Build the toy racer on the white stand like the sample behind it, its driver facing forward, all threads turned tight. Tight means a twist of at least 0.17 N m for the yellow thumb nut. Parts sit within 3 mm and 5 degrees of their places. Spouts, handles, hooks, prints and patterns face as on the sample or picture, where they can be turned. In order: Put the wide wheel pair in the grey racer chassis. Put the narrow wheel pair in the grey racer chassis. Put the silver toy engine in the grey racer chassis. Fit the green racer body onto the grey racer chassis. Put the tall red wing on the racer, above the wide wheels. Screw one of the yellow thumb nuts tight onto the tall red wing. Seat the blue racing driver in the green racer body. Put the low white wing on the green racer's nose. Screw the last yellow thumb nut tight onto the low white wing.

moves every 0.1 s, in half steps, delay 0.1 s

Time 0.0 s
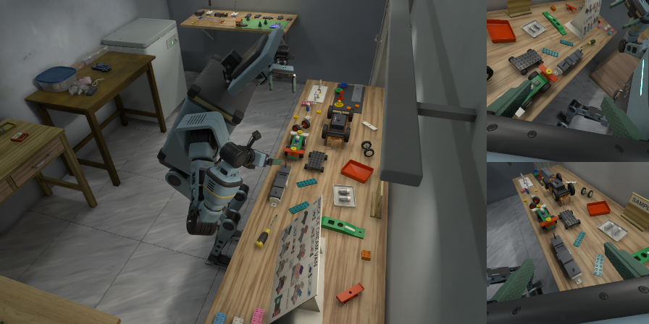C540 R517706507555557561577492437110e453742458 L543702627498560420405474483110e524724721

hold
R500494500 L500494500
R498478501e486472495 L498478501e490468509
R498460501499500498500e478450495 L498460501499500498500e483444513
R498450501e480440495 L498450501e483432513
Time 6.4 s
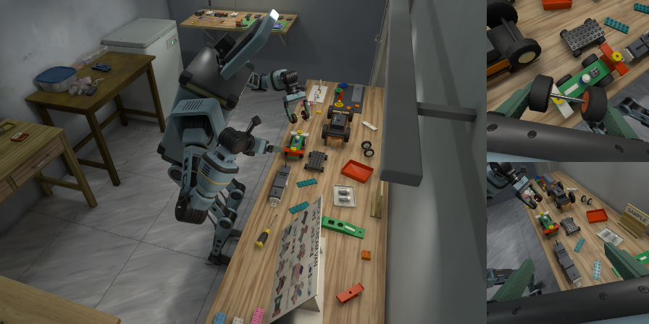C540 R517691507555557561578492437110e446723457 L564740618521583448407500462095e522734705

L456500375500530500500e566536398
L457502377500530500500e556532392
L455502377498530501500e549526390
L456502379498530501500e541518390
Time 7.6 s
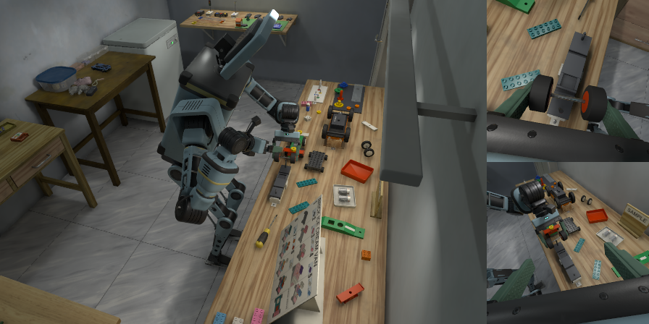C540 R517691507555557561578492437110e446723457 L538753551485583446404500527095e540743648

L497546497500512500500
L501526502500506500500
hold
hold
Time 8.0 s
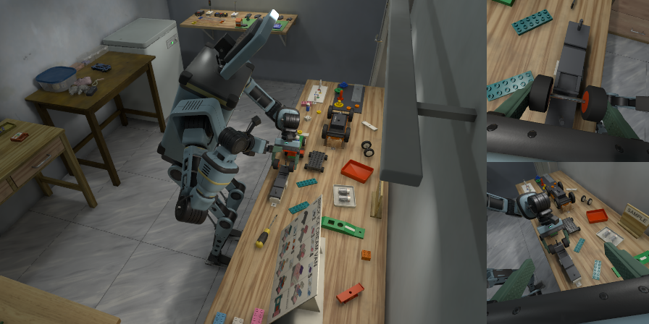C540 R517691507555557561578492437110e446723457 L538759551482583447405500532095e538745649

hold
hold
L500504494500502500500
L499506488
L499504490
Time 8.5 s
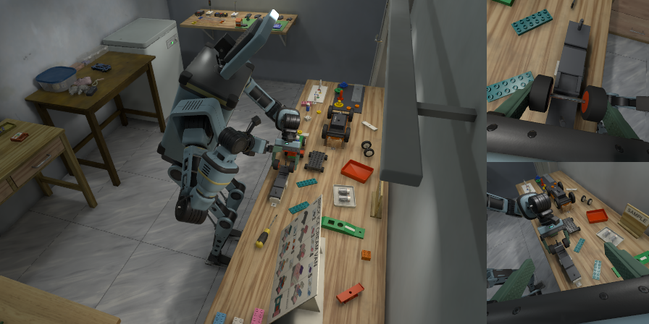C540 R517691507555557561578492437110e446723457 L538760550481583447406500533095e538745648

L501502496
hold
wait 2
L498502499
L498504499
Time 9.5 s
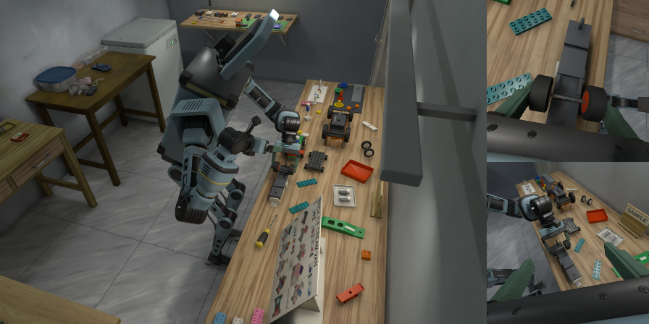C540 R517691507555557561578492437110e446723457 L538762549482583447406500533095e537745648

L501512502
L500512500e492508500
L500512500e491508498
L500510500
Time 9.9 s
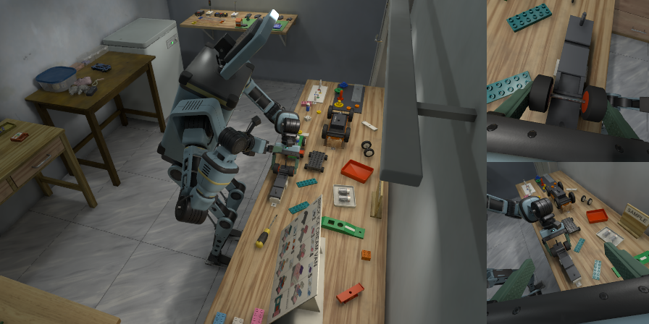C540 R517691507555557561578492437110e446723457 L538765549481583447406500533095e536747649

L500510500
L500512500
L500512500
L500512500
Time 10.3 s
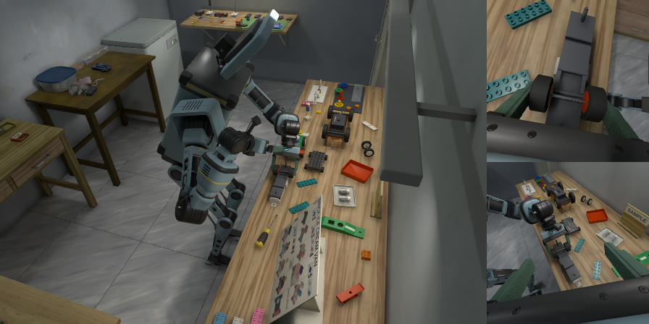C540 R517691507555557561578492437110e446723457 L538767549482583447406500533095e535748649

L500512500
L500512500
L500510500
L500510500
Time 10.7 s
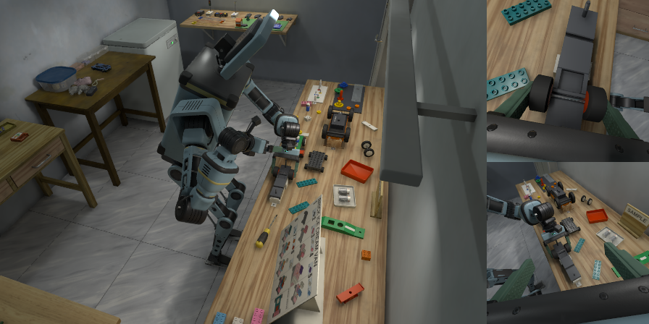C540 R517691507555557561578492437110e446723457 L538770549481583447406500533095e534748650

L501512502
L500500500
hold
hold
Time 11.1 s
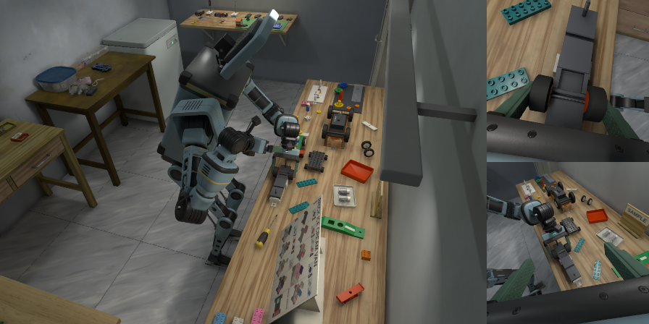C540 R517691507555557561578492437110e446723457 L538770549482583447406500533095e535748650

hold
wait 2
L500500500500500500511
hold
hold
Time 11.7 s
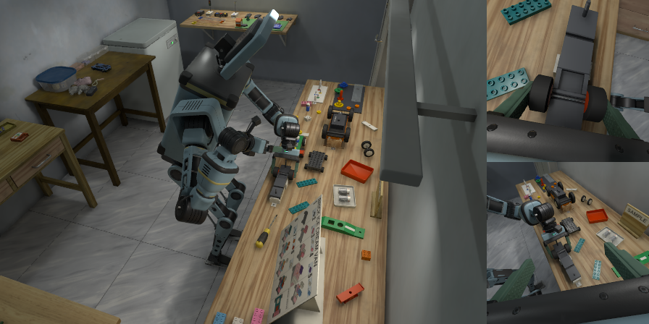C540 R517691507555557561578492437110e446723457 L538770549482583447406500533106e535748650

hold
L501494502
L500474500
L502450499
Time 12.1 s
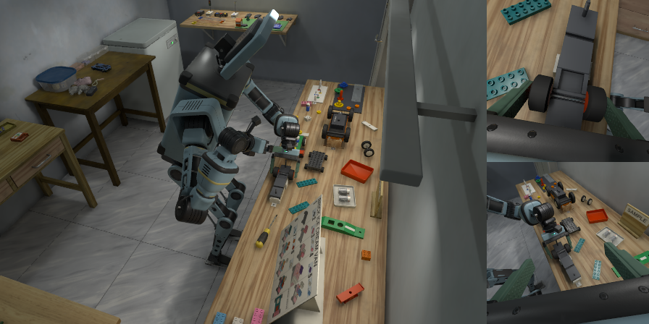C540 R517691507555557561578492437110e446723457 L538769549482583447406500533106e535747649

L503424503
L509408510
L522406519
L535418530498492501500
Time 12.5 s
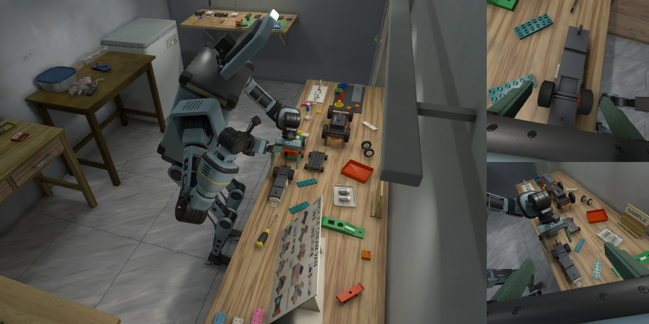C540 R517691507555557561578492437110e446723457 L539752550482583447406500533106e542741647

L550438541496470499500e513488526
L562460548493450498460
L575476557491440498460
L584488567491436498460
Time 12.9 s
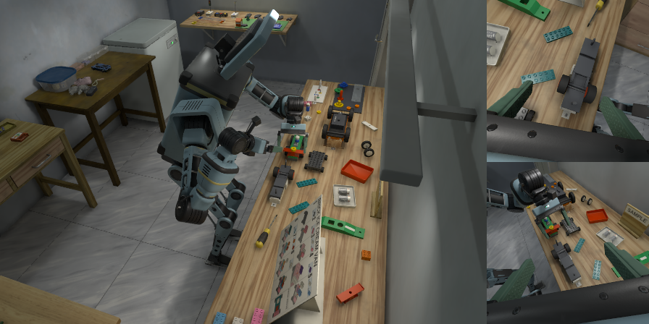C540 R517691507555557561578492437110e446723457 L551740559497581441400502508097e543740656

L590498575491438498460
L593504579491440496460
L596506580491440496462e471516553
L591506577491442496500
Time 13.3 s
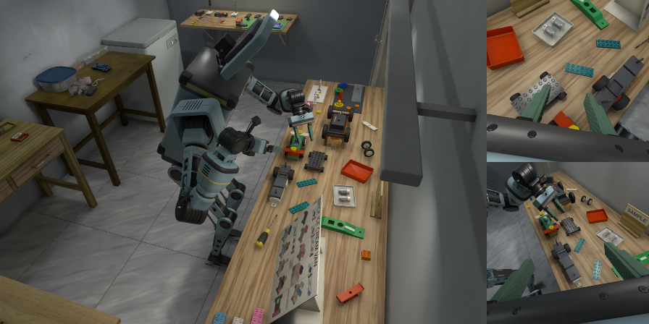C540 R517691507555557561578492437110e446723457 L574739578530576442410502457032e538743669

L581506572493446498500
L568504561493456498500
L549502543496468499500
L530502527498480499500
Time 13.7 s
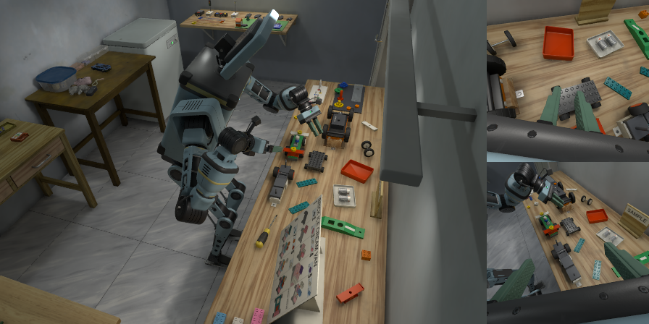C540 R517691507555557561578492437110e446723457 L587740590547572450427500432023e535744675

L513500511499490498500
L503500503
hold
hold
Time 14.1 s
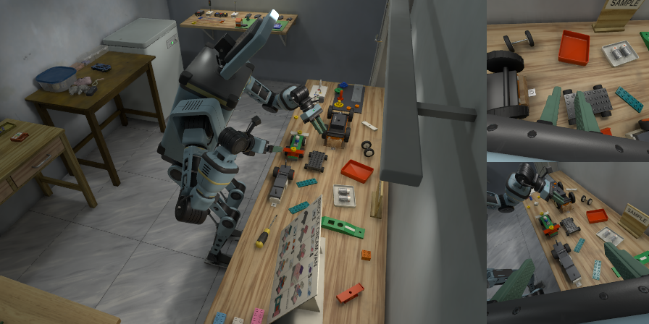C540 R517691507555557561578492437110e446723457 L590740592551572453432500427023e535744675

hold
B500496500
B501490500
B502484500
B503479500
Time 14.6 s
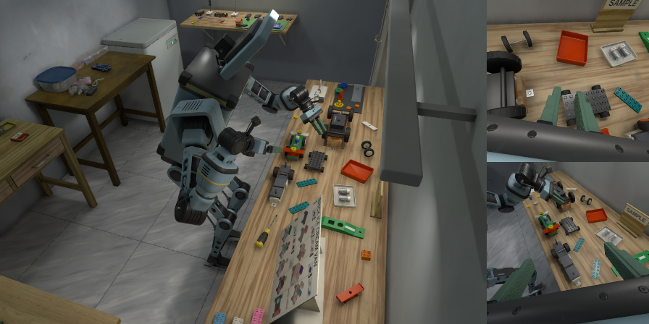C540 R516691504555557561578491437110e445723454 L589740588551572453432500427023e534744671

B503474500
B504470500
B504468500
B504466501
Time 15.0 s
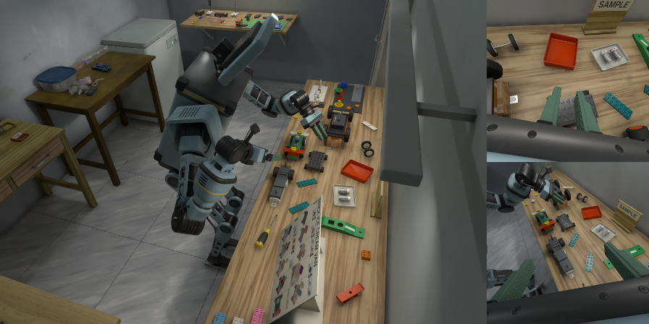C540 R515691491555557561578492437110e444723441 L588740576551572453432500427023e533744659

B504464501
L500500500 B504464500
B504465500
B504468500
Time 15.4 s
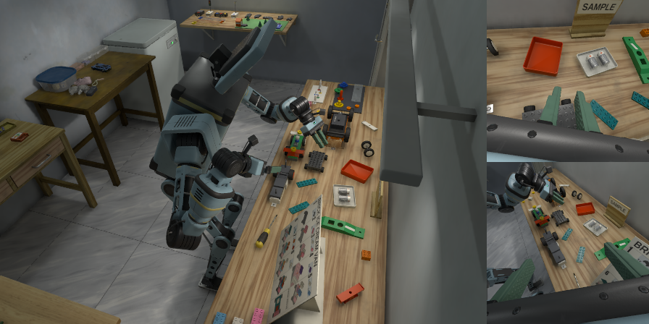C540 R513691475555557561578492438110e442723426 L586740560551572453432500427023e530744644

B504471500
B503475500
B502480500
B502485500
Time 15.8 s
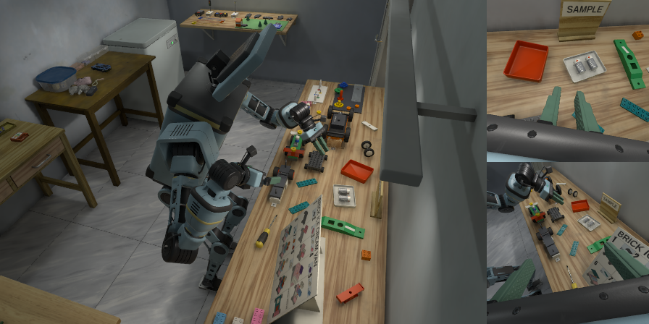C540 R511691464555557561578492438110e440723415 L585740549551572453432501427023e529744633

B502490500
hold
hold
hold
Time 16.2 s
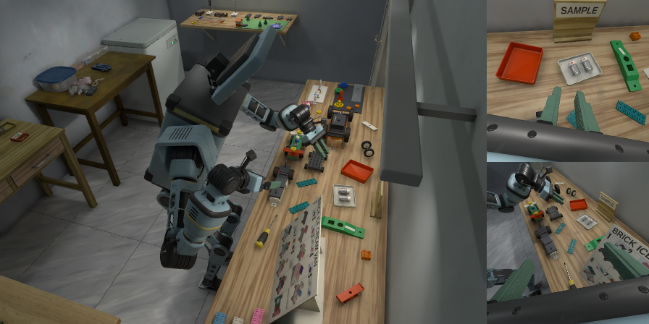C540 R511691462555557561578492438110e440723412 L585740547551572453432500427023e529744630

hold
hold
hold
hold
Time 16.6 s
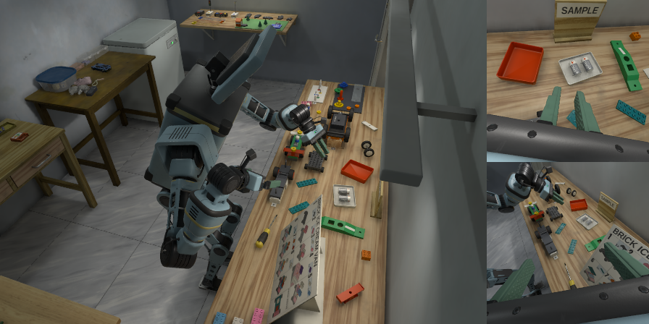C540 R511691462555557561578492438110e440723412 L584740547551572453432500427023e529744630

hold
L520504511501494504500
L542506526502488508500
L565510543505480511500
L581516555506474513500
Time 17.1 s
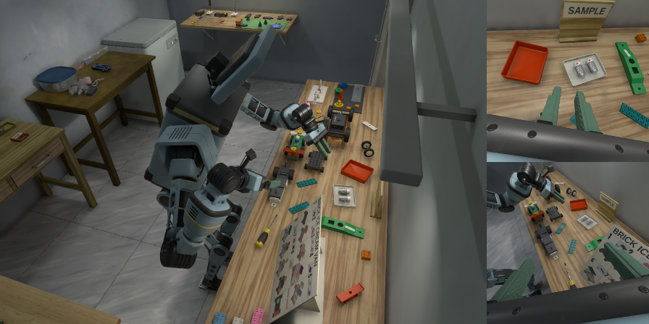C540 R511691462555557561578492438110e440723412 L590741551551574457437499423023e531742630

L593516560506470515500
L597516563507470517500
L600516565509468518500
L597518563509468518500
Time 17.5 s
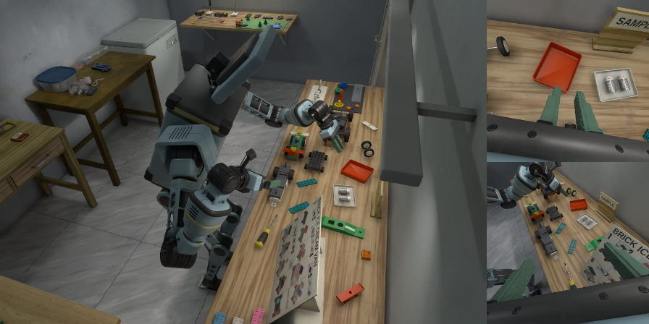C540 R511691462555557561578492438110e440723412 L614745565549583474458497409023e539735627

L597516561507468517500
L597516561506470515500e548438477
L592516556508472514500e547434473
L582516551507474513500e546430469
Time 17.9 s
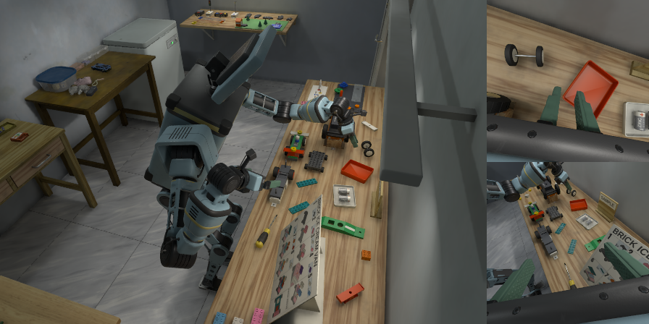C540 R511691462555557561578492438110e440723412 L632748577543589488477497403023e548723621

L568528540505478511500e537436461
L559536528504484507500e527446455
L541544514503492503500e519462462
L524538504e509480473
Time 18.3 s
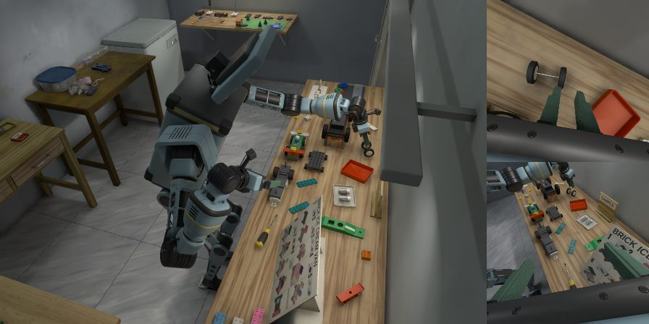C540 R511691462555557561578492438110e440723412 L647755585537593497492499400023e555711613

L512522499e504490484
hold
hold
hold
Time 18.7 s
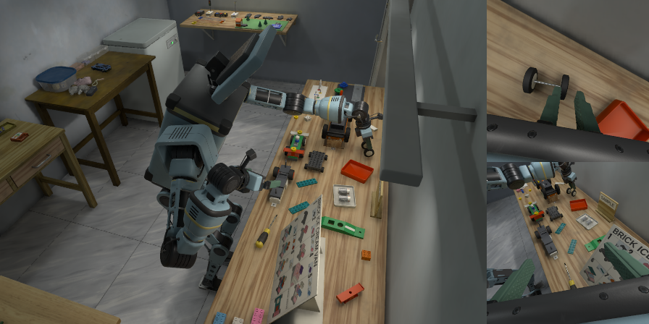C540 R511691462555557561578492438110e440723412 L649759585537593497492500400023e555710611

L505508505
L512514507
L512518505
L507524504
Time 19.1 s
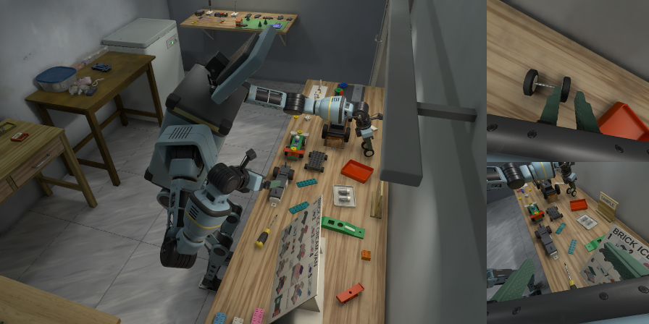C540 R511691462555557561578492438110e440723412 L651761586537593497492500400023e556708608

L503528503
L500526500
L499516498
hold
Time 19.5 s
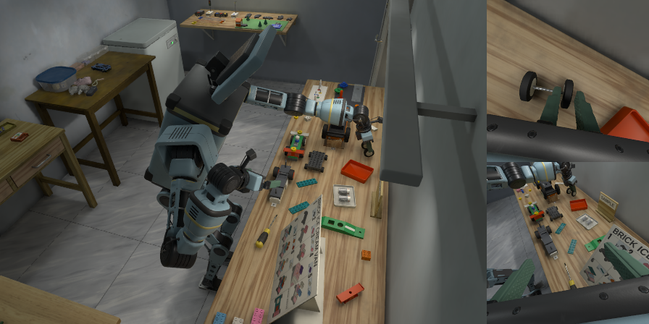C540 R511691462555557561578492438110e440723412 L651766586537593497492500400023e556708606

L501500502
L501500502500498500484
hold
hold
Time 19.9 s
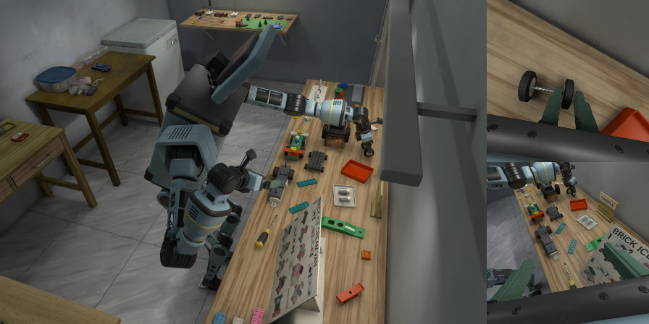C540 R511691462555557561578492438110e440723412 L651767587537593497493500400012e556708605

hold
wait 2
L500476500
L498450499
L487426491
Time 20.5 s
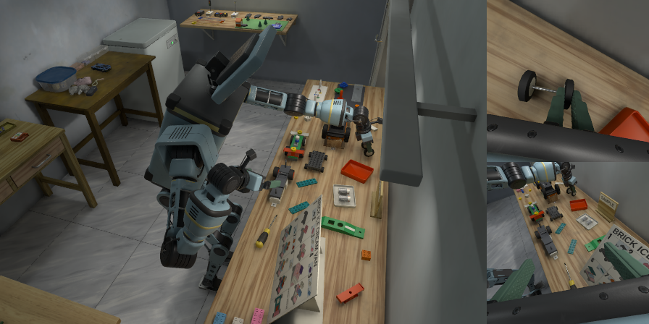C540 R511691462555557561578492438110e440723412 L651761586538593497493500400012e556708608

L474418480501504502500
L455426464500522500500
L435444449500540500500
L415468436501548502500e480542541
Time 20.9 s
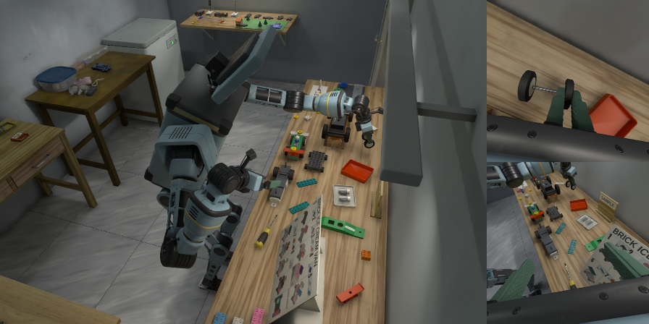C540 R511691462555557561578492438110e440723412 L644747581537592494482500402012e554711618

L404482426499550502500
L397492422498550501500
L397490422500550500500
L394492427501550502500
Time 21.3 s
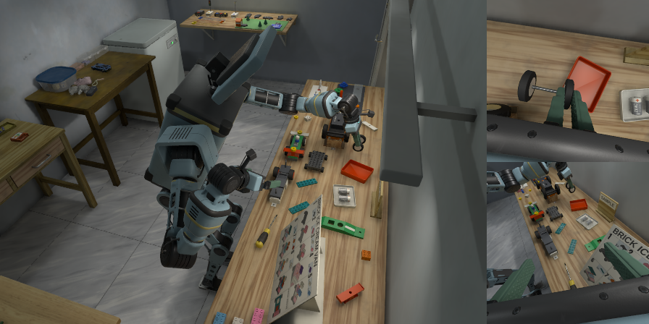C540 R511691462555557561578492438110e440723412 L623743565533592481449501414012e550719624

L390492430499552502500
L386492435499552502500
L383492442501550502500
L381490451500546500500
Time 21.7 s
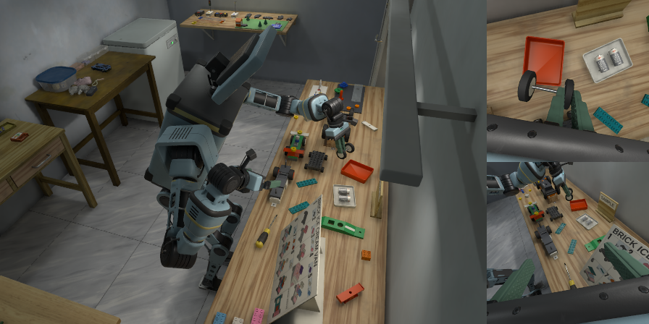C540 R511691462555557561578492438110e440723412 L599741551523593471421501439012e548723626

L377492456498544501500e485524498
L377492464499542502500e490514501
L374490469501540502500e498496509
L375490475500540500500e505486511
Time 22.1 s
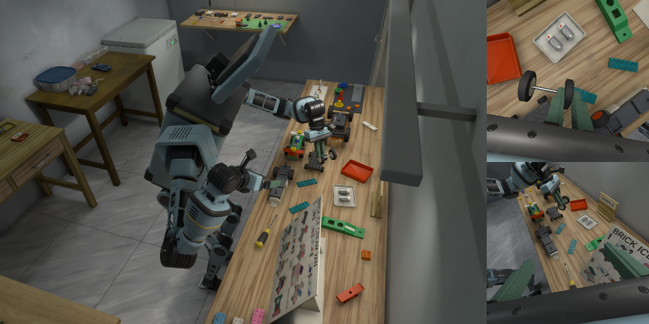C540 R511691462555557561578492438110e440723412 L572739543513593465406501467012e546725627

L372490478499540502500e508484508
L373494482499540502500e505494497
L376496485501540502500
L389510486501540502500
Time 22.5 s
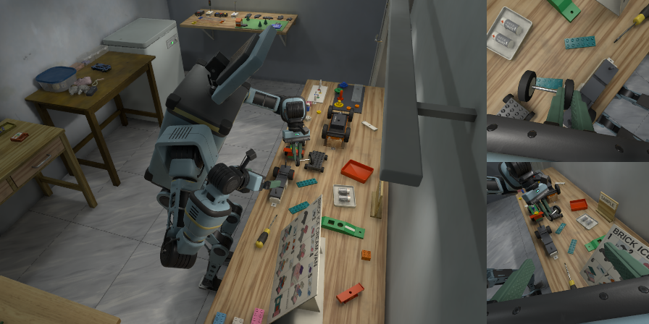C540 R511691462555557561578492438110e440723412 L545738539503593463400501495012e547724626

L410528487501538502500
L435552490499536502500
L460568496498534501500
L479562499500526500500
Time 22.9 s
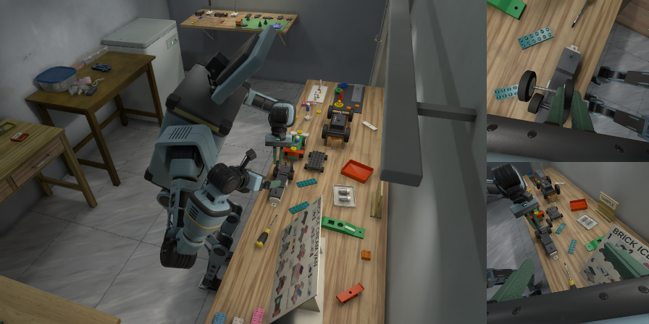C540 R511691462555557561578492438110e440723412 L527746538491593464403500523012e543730626

L494544500500516500500
L499522498500508500500
L500508500
hold
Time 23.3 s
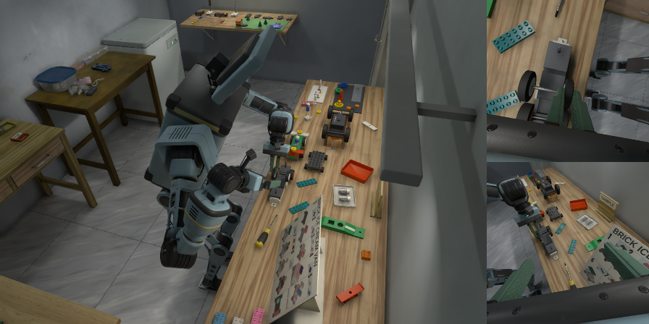C540 R511691462555557561578492438110e440723412 L525754537487593465406500533012e541732627

hold
L493504481
L488508464
L485508460
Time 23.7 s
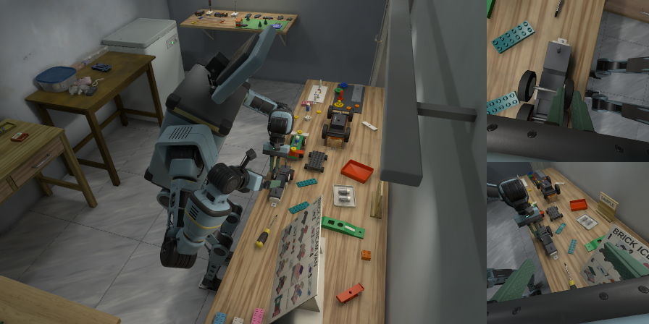C540 R511691462555557561578492438110e440723412 L524754535487593465406500533012e541733623

L488506470
L493504483
L498500494
hold
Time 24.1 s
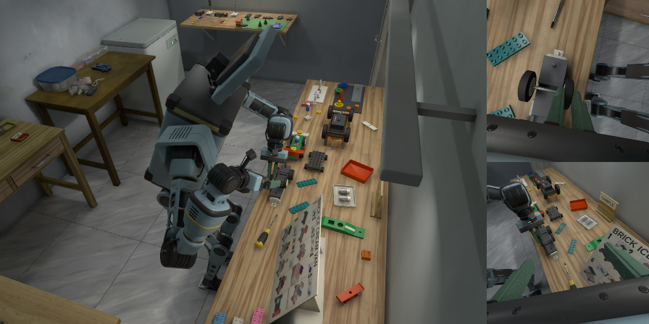C540 R511691462555557561578492438110e440723412 L522756530488593465406500533012e541734619

hold
L500500500
L500502500
L500506500500502500500
L500508500
L500510500
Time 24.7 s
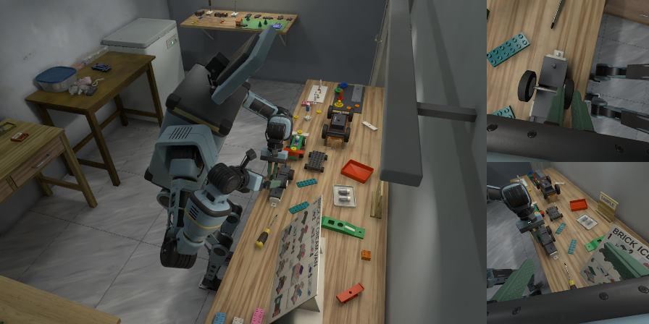C540 R511691462555557561578492438110e440723412 L522756530487593465406500534012e541735619

L500512500
L500512500
L500512500
L500512500
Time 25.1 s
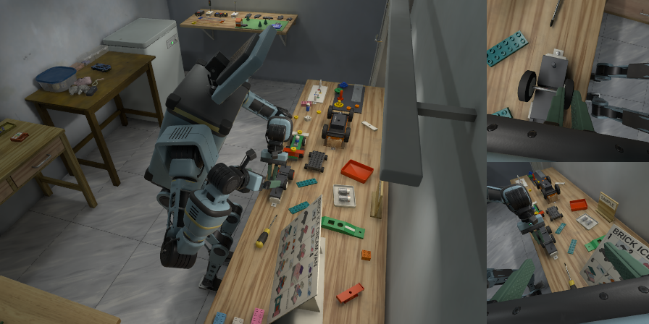C540 R511691462555557561578492438110e440723412 L522759530487593465406500534012e540736620

L500512500
L501510502
L501510502
L500512500
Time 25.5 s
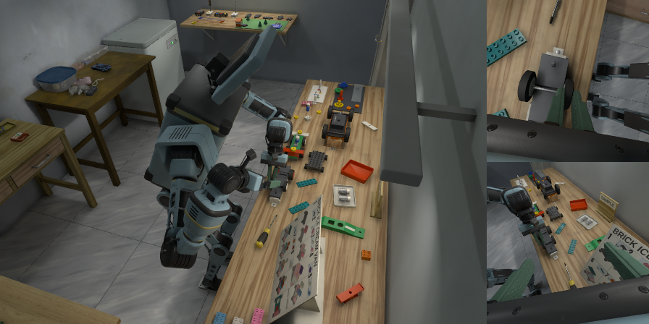C540 R511691462555557561578492438110e440723412 L522761530487593465406500534012e539736621

L500512500
L500512500
L500512500
L500512500
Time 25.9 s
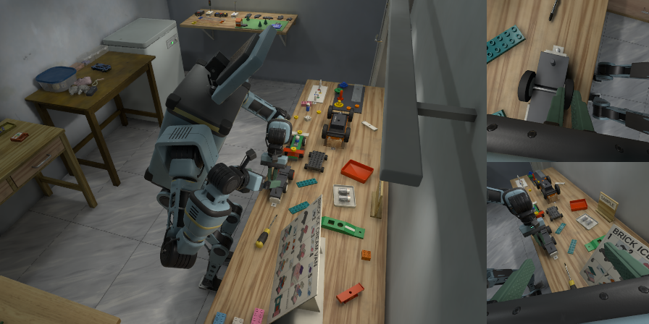C540 R511691462555557561578492438110e440723412 L522764530487593465406500534012e538737621

L500512500
L500500500
hold
hold
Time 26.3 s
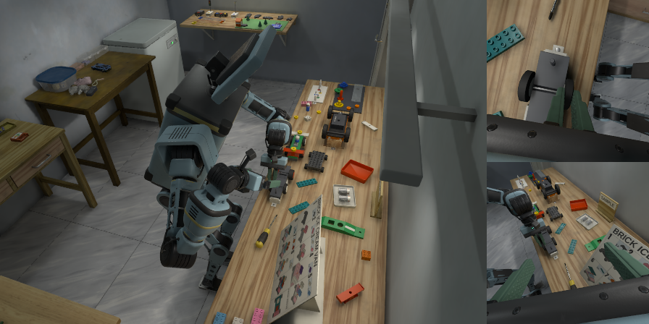C540 R511691462555557561578492438110e440723412 L522764530487593464406500534012e538737622

hold
hold
hold
L500500500500500500511
hold
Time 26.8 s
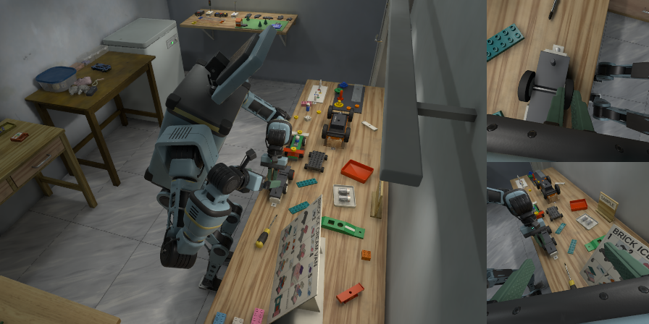C540 R511691462555557561578492438110e440723412 L522764530487593465406500534016e538737621

hold
hold
hold
L500484500
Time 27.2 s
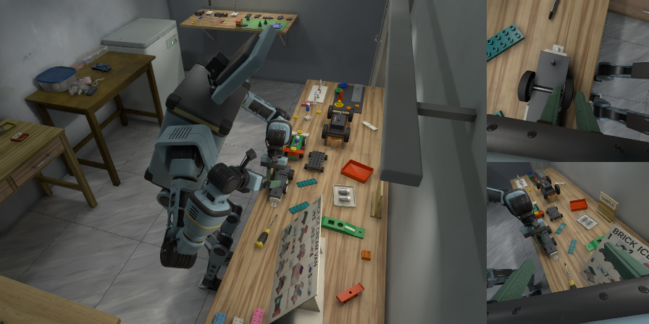C540 R511691462555557561578492438110e440723412 L522764530487593465406500534023e538737621

L500464500
L500438500
L500418500
L500412500
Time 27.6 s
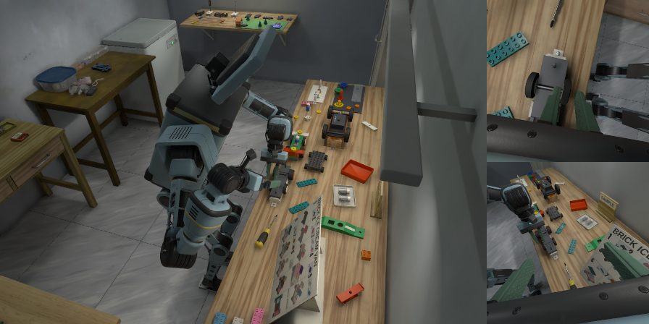C540 R511691462555557561578492438110e440723412 L522750530488593465406500534023e543733618

L498420501e535456474
L500438500e536448486
L499456498e527456493
L500478500
